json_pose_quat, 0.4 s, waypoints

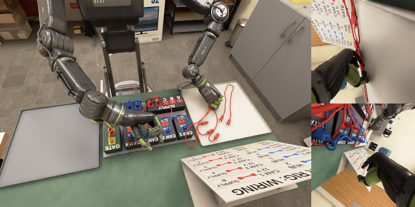R 699 78 166, 83 39 -40, -50 84 -20, 13, tips 15 27 124, 15 67 125, 6 43 74, -10 41 66, -22 39 59. L 480 460 6, -2 77 -64, -100 -3 -1, 14, tips 16 -26 106, 17 -67 108, 6 -43 74, -10 -40 66, -21 -40 59. Base. Camera 848 23 625, -54 16 -82, 21 98 5
{"right": {"position": [0.699, 0.078, 0.166], "rotation": [0.543, -0.272, 0.792, 0.063], "gripper": 0.013, "thumb": [0.015, 0.027, 0.124], "index": [0.015, 0.067, 0.125], "middle": [0.006, 0.043, 0.074], "ring": [-0.010, 0.041, 0.066], "little": [-0.022, 0.039, 0.059]}, "left": {"position": [0.480, 0.460, 0.006], "rotation": [0.297, -0.651, 0.630, 0.302], "gripper": 0.014, "thumb": [0.016, -0.026, 0.106], "index": [0.017, -0.067, 0.108], "middle": [0.006, -0.043, 0.074], "ring": [-0.010, -0.040, 0.066], "little": [-0.021, -0.040, 0.059]}, "base": [0.000, 0.000, 0.000]}

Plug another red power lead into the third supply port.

{"right": {"rotation": [0.539, -0.270, 0.795, 0.063], "middle": [0.006, 0.043, 0.075], "little": [-0.021, 0.039, 0.059]}, "left": {"position": [0.480, 0.461, 0.003], "rotation": [0.295, -0.650, 0.631, 0.303], "gripper": 0.006, "thumb": [0.017, -0.032, 0.106], "index": [0.018, -0.062, 0.108], "ring": [-0.010, -0.040, 0.065], "little": [-0.021, -0.039, 0.059]}, "base": [-0.001, 0.000, 0.000]}
